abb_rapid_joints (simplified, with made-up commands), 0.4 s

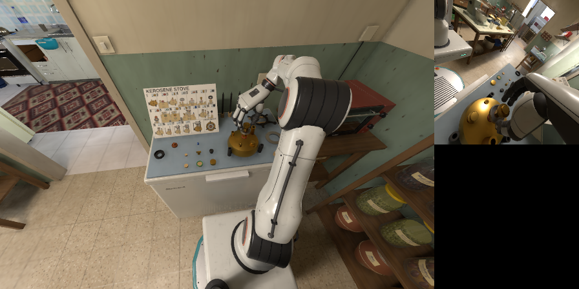R joints 22 24 83 -7 115 -164, 561 -90 197, 1 0 -100, -18 98 0, 50, tips 22 31 177, 34 102 178, 9 102 178, -14 57 94, -30 56 85. Torso joints 495. Base. Head -8 50. Camera 18 145 708, 64 -9 -77, -14 -99 0
MoveAbsJ [21.9,24.1,83.0,-7.0,114.8,-164.3], v10, fine, tool0;
g_MoveTo 50.1;
Set_thumb [21.5,30.6,177.0];
Set_index [34.0,101.7,178.1];
Set_middle [8.8,102.2,178.0];
Set_ring [-14.2,57.3,93.6];
Set_little [-30.1,55.9,84.7];
Set_torso [495.5];
Set_base [0.0,0.0,0.0];
Set_head [-8.1,50.0];

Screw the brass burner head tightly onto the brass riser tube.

MoveAbsJ [21.9,23.9,83.4,-7.0,114.4,-162.8], v10, fine, tool0;
g_MoveTo 38.0;
Set_thumb [21.6,38.1,177.0];
Set_index [34.0,95.7,178.1];
Set_middle [8.8,96.1,178.0];
Set_ring [-14.3,57.3,93.7];
Set_little [-29.6,56.0,84.7];
Set_base [0.0,0.1,0.0];
